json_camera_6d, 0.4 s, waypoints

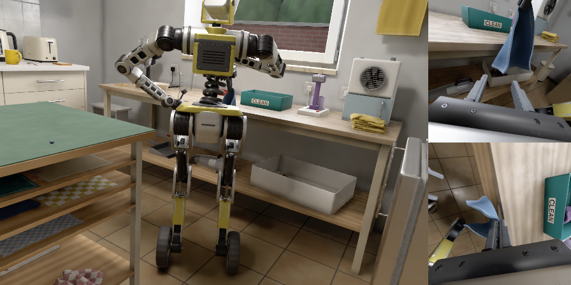R 91 -309 1848, 12 81 57, 49 -54 68, 3. L -74 -171 1846, 86 24 45, 38 29 -88, 51. Base. Camera 1121, 8 -96 -28
{"right": {"position": [0.091, -0.309, 1.848], "rotation": [-0.861, -0.199, 0.468, 0.494, -0.544, 0.678], "gripper": 0.003}, "left": {"position": [-0.074, -0.171, 1.846], "rotation": [0.344, -0.926, -0.155, 0.380, 0.288, -0.879], "gripper": 0.051}, "base": [0.000, 0.000, 0.000]}

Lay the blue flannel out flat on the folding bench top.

{"right": {"position": [0.091, -0.309, 1.848], "rotation": [-0.862, -0.198, 0.467, 0.493, -0.545, 0.678], "gripper": 0.000}, "left": {"position": [-0.013, -0.146, 1.866], "rotation": [0.213, -0.952, -0.219, 0.435, 0.293, -0.851], "gripper": 0.051}, "base": [0.000, 0.000, 0.000]}
